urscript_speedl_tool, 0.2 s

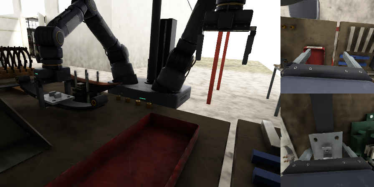R -303 213 592, 0 100 0, 52 0 85, 91. L 230 24 489, 0 100 0, 85 0 -53, 110. Base. Camera 258, 1 28 96, 100 -5 0

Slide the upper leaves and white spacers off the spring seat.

speedl(in_tool([0.001, 0.002, 0.066, 0.00, 0.00, 0.00]), a=5) # right
rq_move(72) # right
speedl(in_tool([0.000, 0.000, 0.000, 0.00, 0.00, 0.00]), a=5) # left
rq_move(0) # left
set_base([0.000, 0.000, 0.00])
